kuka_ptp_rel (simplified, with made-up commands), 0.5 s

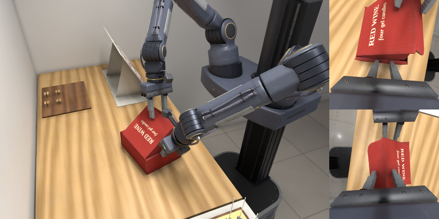R joints -5 47 18 95 -31 40 -55, 500 -17 155, 9 26 -96, 99 7 11, 45. L joints 24 58 29 88 -23 38 -75, 533 106 79, 4 -50 -86, -100 -8 0, 30. Torso joints 579. Base. Camera 895 666 726, -43 -70 -58, -85 52 0

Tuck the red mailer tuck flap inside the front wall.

R: PTP_REL {A1 -20.21, A2 -3.43, A3 -25.81, A4 15.61, A5 -16.94, A6 -32.30, A7 20.60}
R: GRIP(37.5)
L: PTP_REL {A1 -0.01, A2 0.04, A3 0.01, A4 -0.09, A5 0.01, A6 0.07, A7 -0.02}
